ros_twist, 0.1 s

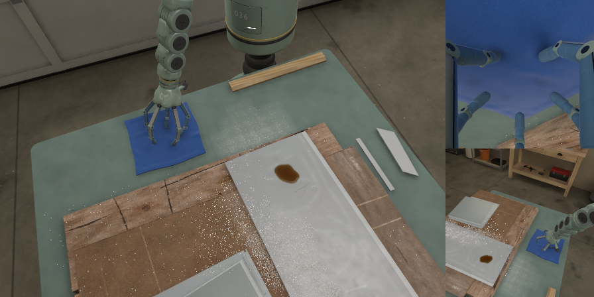R 650 -64 30, 40 -4 -92, 80 51 33, 90, tips 0 -51 191, 49 -16 191, 30 42 191, -30 42 191, -48 -16 191. Camera 1123 500 1011, -44 -31 -84, -47 88 -7

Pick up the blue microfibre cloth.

twist: {linear: {x: 0.001, y: -0.004, z: -0.008}, angular: {x: 0.00, y: 0.00, z: 0.00}}
gripper: {position: 0.081}
thumb: {thumb_x: 0.000, thumb_y: 0.019, thumb_z: 0.000}
index: {index_x: -0.016, index_y: 0.005, index_z: 0.000}
middle: {middle_x: -0.011, middle_y: -0.015, middle_z: 0.000}
ring: {ring_x: 0.011, ring_y: -0.015, ring_z: 0.000}
little: {little_x: 0.022, little_y: 0.007, little_z: 0.000}
